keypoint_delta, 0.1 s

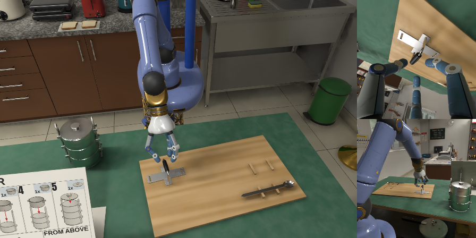R -43 700 585, 14 87 -47, 96 -1 27, 44, tips 0 -30 147, 26 15 147, -25 15 146. Base. Camera 800, 0 67 74, 100 0 0

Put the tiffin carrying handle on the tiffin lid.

R502523491496499499504499502t500500501i500500500m500500500 B500500500
